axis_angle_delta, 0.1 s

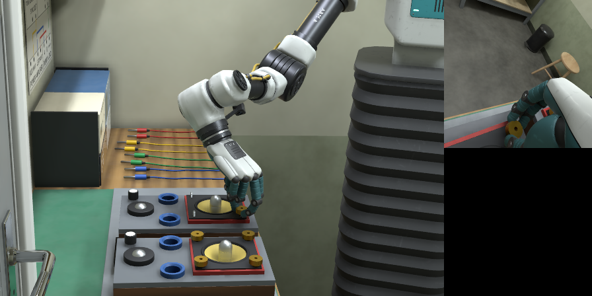R 529 -333 133, 0 0 -100, 45 90 0, 14, tips 15 32 124, 24 60 125, 6 61 124, -10 43 56, -22 42 51. Base. Camera 1743 -95 697, -92 -21 -34, -24 97 4

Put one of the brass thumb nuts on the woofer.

position: 0.0 0.0 -0.2; rotation: 0.00 0.01 -1.00 10.5; gripper: 0.0; thumb: 0.2 1.5 -0.4; index: -0.2 -0.7 -0.2; middle: 0.0 -0.7 -0.3; ring: 0.0 0.0 0.0; little: 0.1 -0.1 0.1
